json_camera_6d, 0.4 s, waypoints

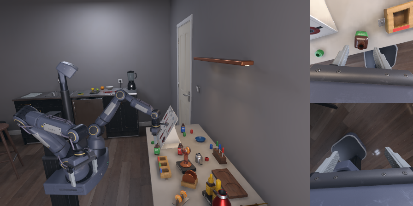R -332 350 898, 4 96 26, -56 24 -80, 110. L 14 302 1516, 4 97 26, -27 26 -93, 58. Base. Camera 808, -4 -96 -26
{"right": {"position": [-0.332, 0.350, 0.898], "rotation": [0.829, 0.115, -0.547, -0.557, 0.238, -0.795], "gripper": 0.110}, "left": {"position": [0.014, 0.302, 1.516], "rotation": [0.962, 0.034, -0.270, -0.270, 0.259, -0.927], "gripper": 0.058}, "base": [0.000, 0.000, 0.000]}

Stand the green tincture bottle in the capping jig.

{"right": {"position": [-0.332, 0.350, 0.898], "rotation": [0.829, 0.115, -0.547, -0.557, 0.238, -0.795], "gripper": 0.110}, "left": {"position": [0.018, 0.355, 1.531], "rotation": [0.962, 0.036, -0.270, -0.270, 0.259, -0.927], "gripper": 0.058}, "base": [0.000, 0.000, 0.000]}
